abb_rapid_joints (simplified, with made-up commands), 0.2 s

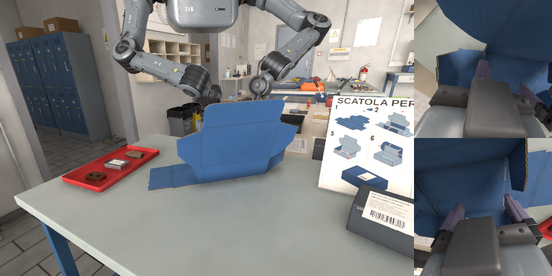R joints 34 16 -65 73 -70 -50 121, 391 -63 75, 0 0 -100, 6 -100 0, 94. L joints 50 29 -92 87 -50 -44 132, 444 118 99, 27 -1 -96, 0 -100 1, 0. Torso joints 644. Base. Camera 1039 -203 377, -92 18 -35, 20 98 -4
T_ROB_R: MoveAbsJ [33.9,15.9,-65.3,72.8,-70.2,-50.4,121.4], v10, fine, tool0;
T_ROB_R: g_MoveTo 93.8;
T_ROB_L: MoveAbsJ [50.3,28.9,-92.5,86.6,-49.7,-43.5,132.0], v10, fine, tool0;
T_ROB_L: g_MoveTo 0.0;
Set_torso [644.0];
Set_base [0.0,0.0,0.0];

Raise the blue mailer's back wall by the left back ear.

T_ROB_R: MoveAbsJ [35.6,18.8,-67.0,80.1,-77.1,-49.6,123.7], v150, fine, tool0;
T_ROB_R: g_MoveTo 53.8;
T_ROB_L: MoveAbsJ [49.8,28.3,-93.5,84.9,-46.9,-43.3,130.3], v40, fine, tool0;
Set_base [0.2,0.0,0.0];
